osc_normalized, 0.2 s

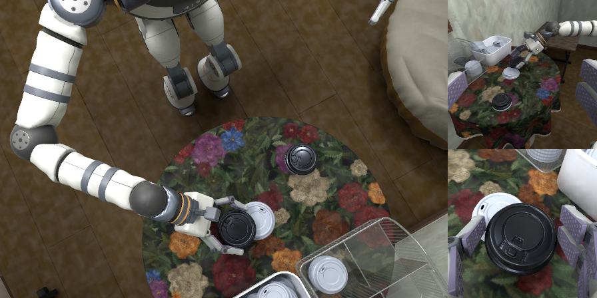R 591 -154 760, 58 55 -60, 75 -65 12, 85. L 331 190 1013, 51 -83 -22, -85 -52 -4, 120. Camera 577 -171 1663, -18 8 -98, 48 88 -1

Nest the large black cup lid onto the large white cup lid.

[0.019, 0.151, -0.013, 0.000, 0.000, 0.000, -0.41, 0.000, 0.000, 0.000, 0.000, 0.000, 0.000, -1.00]
